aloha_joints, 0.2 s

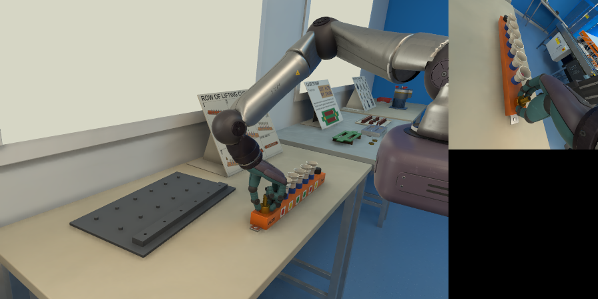R joints 32 81 56 105 101 -91 13, 397 -12 53, -1 0 -100, -60 -80 0, 18, tips 15 31 124, 24 65 125, 6 64 125, -10 40 64, -21 39 58. Torso joints 848. Base. Camera 96 671 418, 51 -81 -29, -84 -55 6
[0.556, 1.407, 0.981, 1.832, 1.766, -1.588, 0.231, 0.19, 0.015, 0.031, 0.124, 0.024, 0.065, 0.125, 0.006, 0.064, 0.125, -0.010, 0.040, 0.064, -0.021, 0.039, 0.058, 0.848, 0.000, 0.000, 0.000]

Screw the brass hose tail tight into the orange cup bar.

[0.583, 1.422, 0.998, 1.778, 1.856, -1.583, 0.343, 0.04, 0.018, 0.055, 0.114, 0.022, 0.051, 0.120, 0.006, 0.050, 0.119, -0.010, 0.040, 0.061, -0.020, 0.040, 0.055, 0.848, 0.000, 0.000, 0.000]
